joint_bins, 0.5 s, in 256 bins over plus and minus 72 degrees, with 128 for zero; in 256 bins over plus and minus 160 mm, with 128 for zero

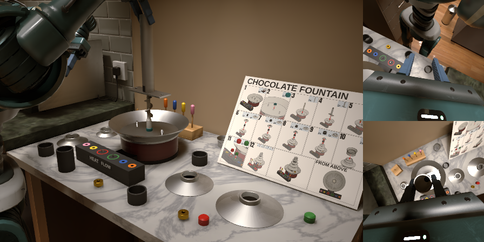R joints 129 3 -96 77 -76 86 69, 482 63 442, 44 3 -90, 7 -100 0, 39. L joints 114 67 -109 124 -36 91 -95, 240 195 288, -61 -36 -71, -51 86 0, 46. Torso joints 499. Base. Camera -63 -882 487, 55 77 -32, 81 -58 1

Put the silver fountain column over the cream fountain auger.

118 130 117 147 117 111 144 1 128 128 128 128 128 128 128 106 128 128 128 128
